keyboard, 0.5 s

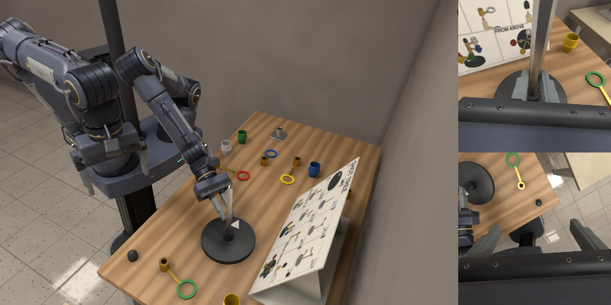R -234 455 488, 0 100 0, -84 0 -55, 110. L 10 698 598, 48 47 -74, -84 0 -55, 17. Base. Camera 816, 1 61 79, 100 -2 0

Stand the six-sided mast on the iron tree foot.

L> f13 w1 x8
